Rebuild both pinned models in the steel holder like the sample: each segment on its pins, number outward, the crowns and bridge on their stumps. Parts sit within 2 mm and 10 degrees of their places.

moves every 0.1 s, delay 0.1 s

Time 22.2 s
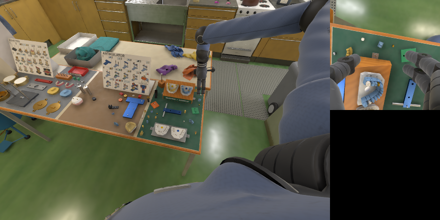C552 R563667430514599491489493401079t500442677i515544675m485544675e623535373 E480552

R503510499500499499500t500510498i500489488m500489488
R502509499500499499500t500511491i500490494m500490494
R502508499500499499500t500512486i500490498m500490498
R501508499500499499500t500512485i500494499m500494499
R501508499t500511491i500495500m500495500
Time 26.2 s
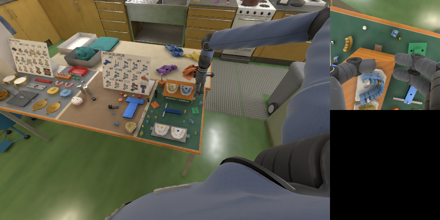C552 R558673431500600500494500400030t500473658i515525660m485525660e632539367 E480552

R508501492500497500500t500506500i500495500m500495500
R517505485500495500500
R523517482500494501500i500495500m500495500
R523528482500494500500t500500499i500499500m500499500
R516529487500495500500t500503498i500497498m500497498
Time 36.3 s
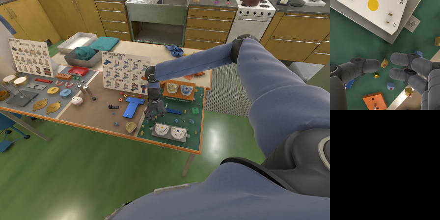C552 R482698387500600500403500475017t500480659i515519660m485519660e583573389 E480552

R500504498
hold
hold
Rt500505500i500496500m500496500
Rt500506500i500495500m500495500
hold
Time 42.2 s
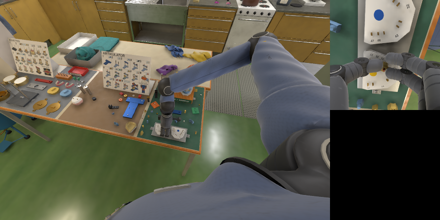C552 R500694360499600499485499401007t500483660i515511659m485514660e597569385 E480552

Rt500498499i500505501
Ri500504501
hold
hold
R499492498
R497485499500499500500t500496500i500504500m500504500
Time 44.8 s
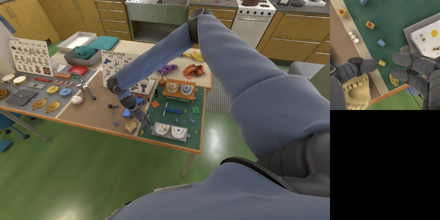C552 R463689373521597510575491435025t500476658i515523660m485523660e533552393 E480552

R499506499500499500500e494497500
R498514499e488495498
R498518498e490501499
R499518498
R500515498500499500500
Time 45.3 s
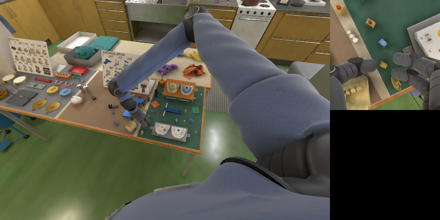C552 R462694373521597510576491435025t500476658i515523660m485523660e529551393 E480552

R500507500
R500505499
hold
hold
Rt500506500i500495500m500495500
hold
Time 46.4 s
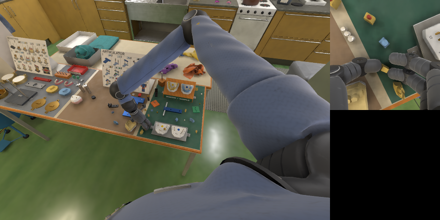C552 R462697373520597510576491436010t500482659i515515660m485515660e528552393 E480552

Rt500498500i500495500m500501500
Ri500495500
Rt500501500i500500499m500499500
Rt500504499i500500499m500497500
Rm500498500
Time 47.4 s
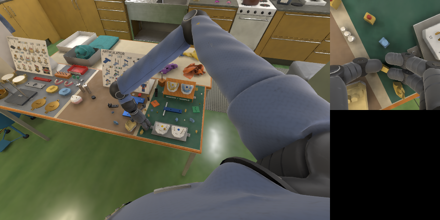C552 R463697373520597510576491436007t500483659i515510659m485515660e528552393 E480552

hold
R500498499
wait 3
R501491498500503500500m500497499
R503484498500506500500i500499500
R507483497500512500500
R511485495500518500500
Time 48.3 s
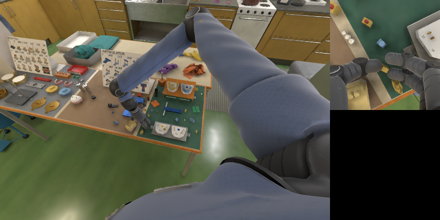C552 R464692372521597508569491428007t500483659i515509659m485515660e532550393 E480552

R513485495500523500500t500503499
R514486495500526499500i500499500m500496499
R516487494499528499500
R516488493499531500500t500503498
R518489493499533499500m500495498e521482501
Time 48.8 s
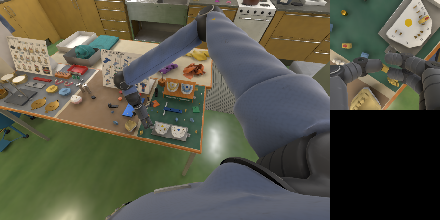C552 R473685369521598497526492404006t500483659i515508659m485515660e545550394 E480552

R519490492499535499500i500499500e523482500
R518491492499537500500
R521495492499540500500
R523497493499542499500e550512497
R522498492499543499500
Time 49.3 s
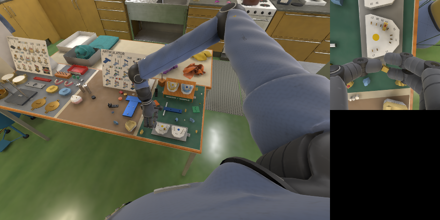C552 R483682365514598483455491411005t500483659i515507659m485515660e566549394 E480552

R521499492499543500500
R520499492500543500500e558515488
R521498493500543500500e558513485
R520498493499542500500
R519499494499538500500
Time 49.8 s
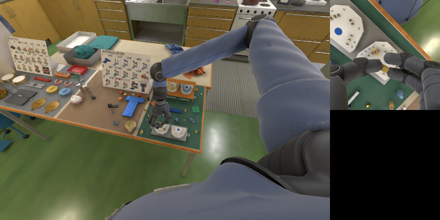C552 R494682361497598478405491472005t500483659i515507659m485515660e595557387 E480552

R515501495500532500500
R510506497500521500500
R505510497500511500500
R501507499
R500502499500501500500
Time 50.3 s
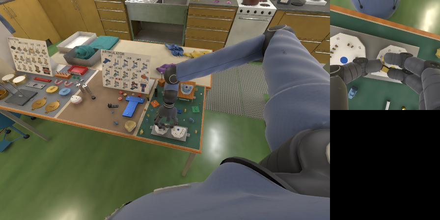C552 R499686360490598480401491506005t500483659i515507659m485515660e607562382 E480552

hold
hold
R499504498499500502500
R499509498498501503500
R500509499
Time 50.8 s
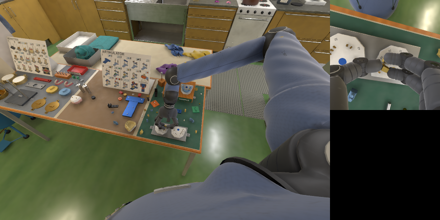C552 R499688360488597479401489507005t500483659i515507659m485515660e609564381 E480552

R499506499
hold
R499500497
R499499498500500500500
R499500498
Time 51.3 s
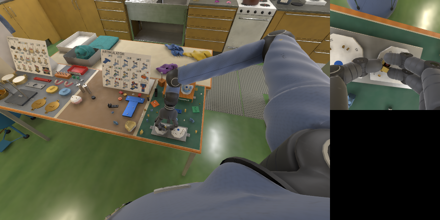C552 R499690360487597478401489508005t500483659i515507659m485515660e609565381 E480552

hold
R500500499
R500499500
R500499500
hold
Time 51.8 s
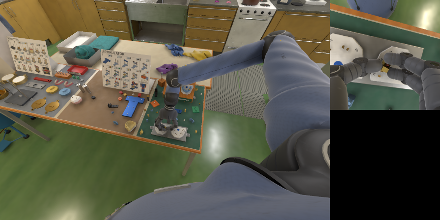C552 R499691360487597478401489508005t500483659i515507659m485515660e609566381 E480552

R499500498
R499501498
R499502499
R500501499
hold
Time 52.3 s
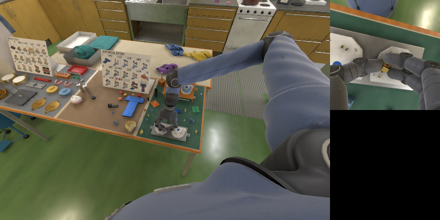C552 R499692360487597478401489508005t500483659i515507659m485515660e609566381 E480552

hold
Rt500502500m500496498
Rt500501500m500499499
Rt500499500i500501500m500501500
Rt500498499i500503500m500502500
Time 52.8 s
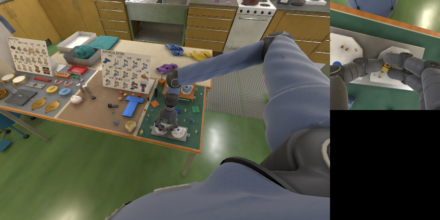C552 R499692360487597478401489508006t500483659i515507659m485516660e609566381 E480552

R499499499t500496499i500504500m500503500
Rt500495500i500505500m500505500
Ri500510501m500504500
Rt500499500m500502500
hold
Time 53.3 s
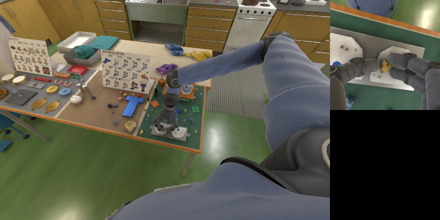C552 R499692360487597478401489508018t500478659i515517660m485521661e609566381 E480552

Ri500503500
R499497499
R499491499500499500500
R499485499500498500500t500497500i500503500m500502499
R497485501500492500500
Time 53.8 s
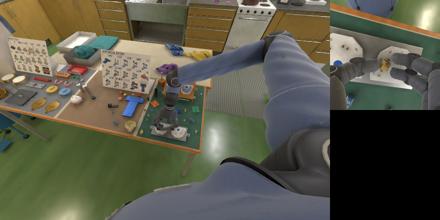C552 R499688360487597478401488506020t500478658i515520660m485521660e609565381 E480552

R495487504500483499500t500498500m500502500
R491488508500473499500
R488489510500465500500e463482516
R487491511501461500500
R486492513501459499500
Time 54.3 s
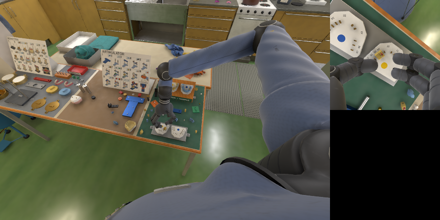C552 R494683365500597475411488455024t500476658i515523660m485523660e593557388 E480552

R487495513501459499500
R487497513501459500500e453485512
R487498513501459500500
R486499514502459500500
R486499514502459500500
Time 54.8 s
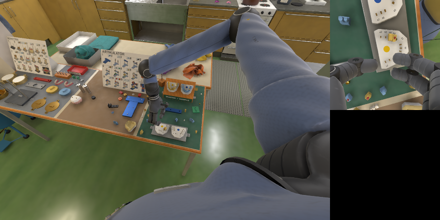C552 R488682373517597483469489406024t500476658i515523660m485523660e569549393 E480552

R486499514502459500500e459485503
R485499514501459500500
R485498515501459500500
R485499514502459500500
R484498515502459501500e477486499
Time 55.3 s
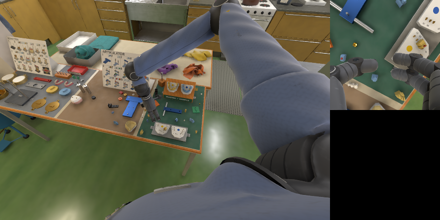C552 R481682382524597500544489411024t500476658i515523660m485523660e550542394 E480552

R484498514501459501500e483486499
R484498514501459501500e486489498
R483498514501459501500e492491499
R484499513501459501500e497493499
R483498514501459501500e500489499
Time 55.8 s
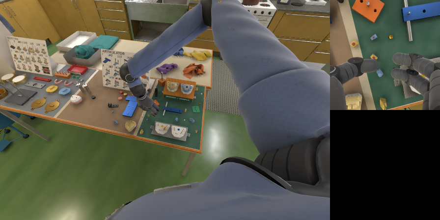C552 R472682392516597517594490468024t500476658i515523660m485523660e543535393 E480552

R484501513500460501500e502492499
R483500513500460501500
R483501512501459501500
R483504511501460501500
R485507511500464501500
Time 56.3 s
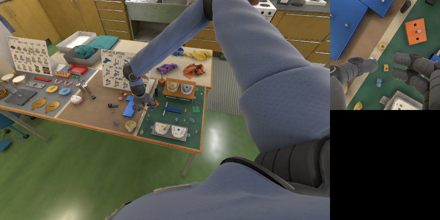C552 R462683399500597523590489543024t500476658i515523660m485523660e544530393 E480552

R488508508500472501500e515511502
R492507504500481502500e520520503
R497504502500490501500e514515502
Re507508501
hold
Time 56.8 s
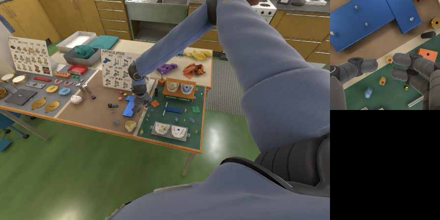C552 R459687402493597521572490569024t500476658i515523660m485523660e549535393 E480552

hold
R503495499497494499500t500497500i500503500m500503500e514508501
R508493501494486498500e524511501
R514494503491479495500e519503500
R516496503489474493500e504495499
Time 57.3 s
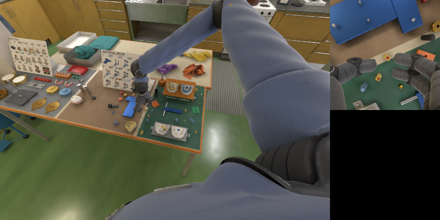C552 R462686402493599512558494582029t500473658i515525660m485525660e556538394 E480552

R512497502490477493500e493491499
R508498501493484495500
R504498500497492497500
hold
hold
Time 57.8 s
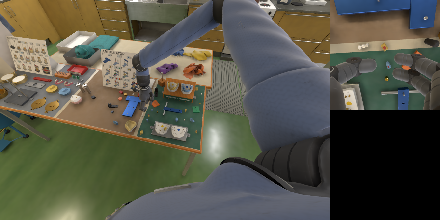C552 R467684403499600500535500594030t500473658i515525660m485526660e554533393 E480552

R500499499
R499499498500501500500t500502500
R495499498502507502500t500504499i500498499m500498499
R490499497505515504500t500502500i500497500m500497500
R486500496509523506500t500501500i500499500m500499500
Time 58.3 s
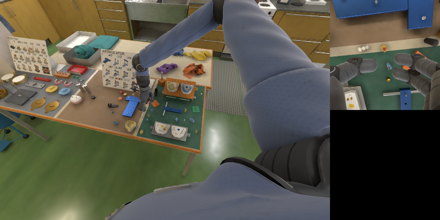C552 R465684403497600504545498589026t500476658i515524660m485524660e555535393 E480552

R483502494511527507500t500502499i500498499m500498499
R484504495510524505500t500500501i500499500m500499500
R488506496508517503500t500499500m500499500
R493504497505509502500t500501500i500498500m500498500
Rt500500501i500500501m500500501
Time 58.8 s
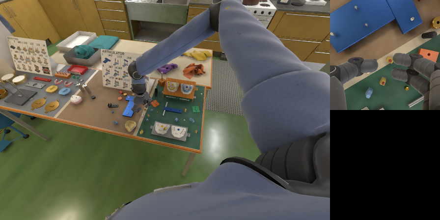C552 R458687402493597521574491566024t500476658i515522660m485522660e552541394 E480552

hold
Ri500501500m500501500
R500499500
R501505503
R503512506
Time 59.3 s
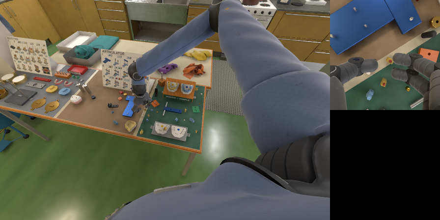C552 R458688403493597522574491566024t500476659i515523660m485523660e552542394 E480552

R505516508
R505517508t500500499
R503514504
R501509501e497506501
R500504499e499504500
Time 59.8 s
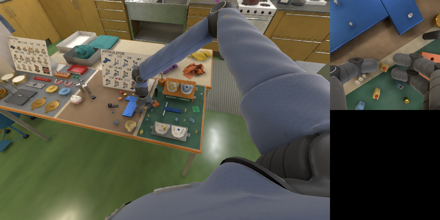C552 R460697406493597521574491566024t500476658i515523660m485523660e552547394 E480552

Re500504501
hold
Rt500504500i500496500m500496500
Rt500505500i500495500
Ri500495500m500495500
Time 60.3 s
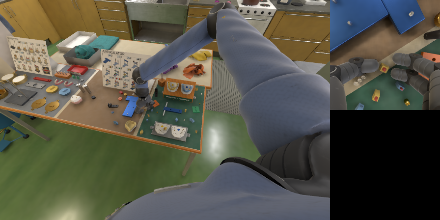C552 R460697406493597522574491566018t500479658i515520660m485520660e552548394 E480552

Rt500503500i500495500m500495500
Rt500503500i500495500m500496500
Ri500495500m500495500
Rt500503500i500495500m500495500
Rt500498500i500495500m500501500
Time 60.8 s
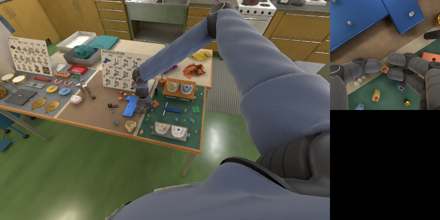C552 R460697406493597522574491566009t500483659i515513660m485515660e553547394 E480552

Ri500495500
R499499499t500500499i500498500m500499500
Rt500503499i500500499m500497499
Rt500504499i500500499m500496499
Rt500504499
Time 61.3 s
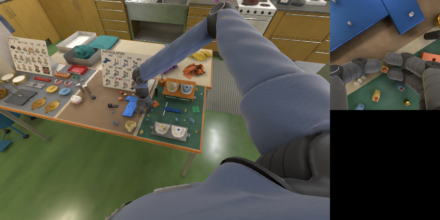C552 R460697406493597522574491566007t500483658i515509659m485515660e553548394 E480552

Rm500496499
Ri500499500
hold
hold
R500490499
R500480498
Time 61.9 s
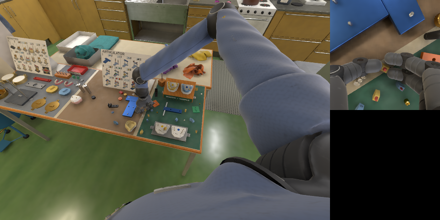C552 R460697406493597522574491566006t500483659i515508659m485515661e553547394 E480552

R504472492500502500500
R511471483500504500500
R522478470500508500500e515488499
R530489457499511500500e516495499
R535496452500513499500e516501499
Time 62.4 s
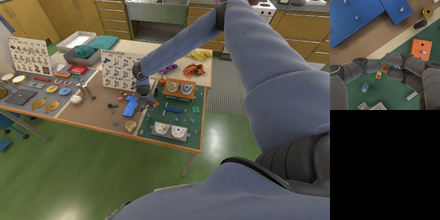C552 R468685397494597522580491559006t500483659i515508659m485515661e561540394 E480552

R536500450500513499500e513505499
R532500454499512499500e511504499
R527501462499510499500e509504499
R518506474500507499500e505509500
R509511486500504499500e506521501
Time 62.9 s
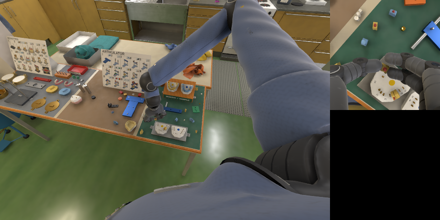C552 R485684374499597523591491541006t500483659i515508659m485515661e566540394 E480552

R502508495e506517500
hold
hold
hold
R500502499
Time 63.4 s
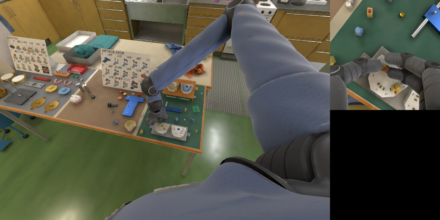C552 R486686372500597523591491539006t500483659i515508659m485515661e566544393 E480552

R500504501
R500504501
R500502500
hold
R500499498
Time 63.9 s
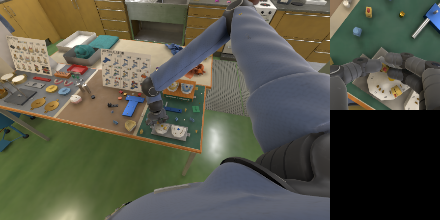C552 R486689373500597523591491539006t500483659i515508659m485515661e567545394 E480552

R499500497
hold
hold
R500499499
R500499500
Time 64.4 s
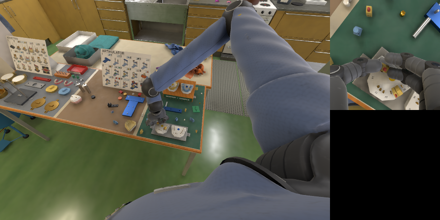C552 R486689373500597523591491539006t500483659i515508659m485515661e567546394 E480552

hold
R499500499
R499500498
R500501498
R500502498
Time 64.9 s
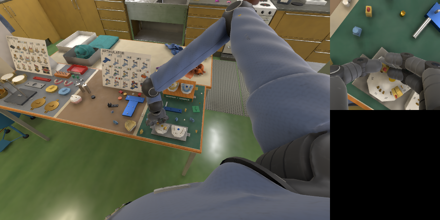C552 R486690373500597523591491539006t500483659i515508659m485515661e567546394 E480552

hold
hold
R499499499
hold
Rt500502499m500496498
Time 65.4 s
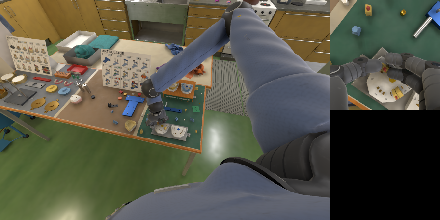C552 R486690373500597523591491539006t500483659i515508659m485515661e566547394 E480552

Rt500501500m500499500
Rt500499500i500501500m500501500
Rt500498500i500503500m500502500
Rt500496500i500504500m500504500
Rt500495500i500505500m500505500
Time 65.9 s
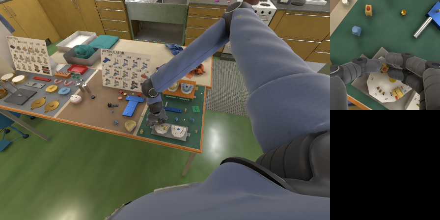C552 R486690373500597523591491539010t500481659i515510659m485517661e566547394 E480552

Rt500497500i500509501m500505500
Rm500503500
hold
Rm500499499
R500498499t500501500i500501500
R500491499
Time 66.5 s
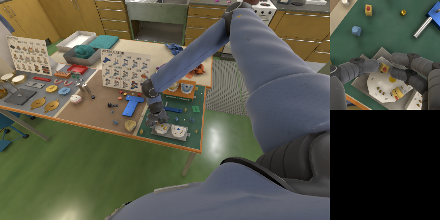C552 R486690373500597523591491539020t500478659i515519660m485521660e566547394 E480552

R498484500500502500500t500498500i500503500m500502500
R494481504500510499500i500503500
R489482509500518499500
R483485515500528500500e476491501
R479489519500536500500
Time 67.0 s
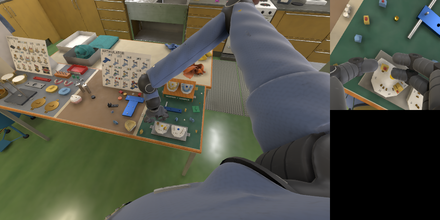C552 R483682376504597522597491521024t500476659i515522660m485522660e560541394 E480552

R477493521499539499500
R477497521499540499500
R478503520500539499500e474511501
R480507518500536500500e469499500
R484509513501528500500e473498499
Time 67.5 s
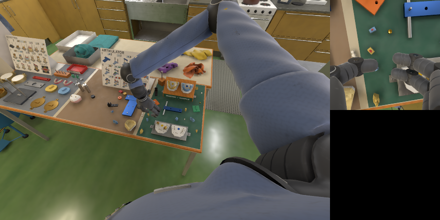C552 R472681387518598513586490450024t500476659i515522660m485522660e545542394 E480552

R489509509501519500500e483506499
R495507502500509500500e495510500
R498499501
hold
hold
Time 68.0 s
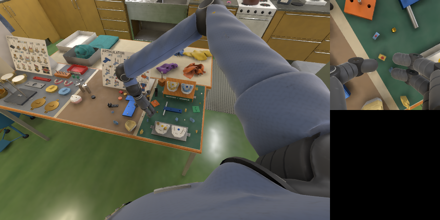C552 R469686391521597508571490431024t500476659i515522660m485522660e541544394 E480552

R501506502
R503514504
R504518505500499500500
R504518504
R502514502
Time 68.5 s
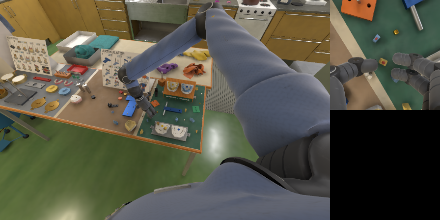C552 R470692393521597508572490432024t500476659i515522660m485522660e541549394 E480552

R500510499
hold
R500500499
hold
R500499499t500505500i500496500m500496500
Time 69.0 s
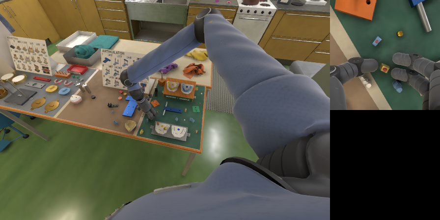C552 R471696393521597508572490432024t500476659i515522660m485522660e541552394 E480552

Rt500506500i500495500m500495500
Ri500495500m500495500
Rt500504500i500495500m500495500
Ri500495500m500495500
Rt500503500i500495500m500495500
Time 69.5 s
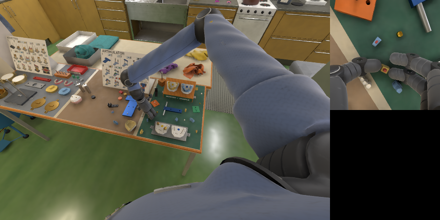C552 R471696393521597508572491432011t500483659i515516660m485516660e541552394 E480552

Rt500498500i500495500m500500499
Ri500495500m500501500
Ri500495500
Rt500502499i500500499m500499500
Rt500505498i500500499m500497499
